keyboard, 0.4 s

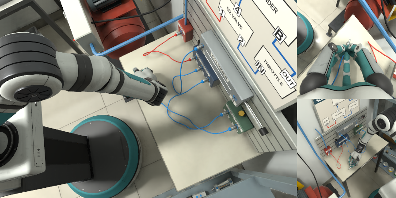R -179 838 359, -38 72 58, 92 21 34, 7, tips 0 -12 146, 10 -3 146, 7 9 146, -6 10 146, -11 -4 146. Camera 884, -15 95 28, 99 16 0

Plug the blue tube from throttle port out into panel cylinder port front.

> r20 w1 x7 thumb 0 5 -3 index -8 2 -5 middle -5 -7 -5 ring 5 -6 -4 little 7 2 -4
